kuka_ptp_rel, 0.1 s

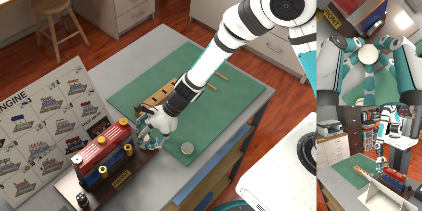R joints -17 31 128 93 25 17, 491 246 70, 20 50 -84, 9 -87 -49, 35, tips 0 -27 147, 25 -6 147, 14 19 145, -14 21 147, -21 -9 146. Torso joints 757. Base. Camera 43 588 951, 47 -41 -78, -65 -76 1

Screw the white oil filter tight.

PTP_REL {A1 0.12, A2 0.08, A3 -0.05, A4 -0.14, A5 0.29, A6 11.31}
GRIP(19.9)
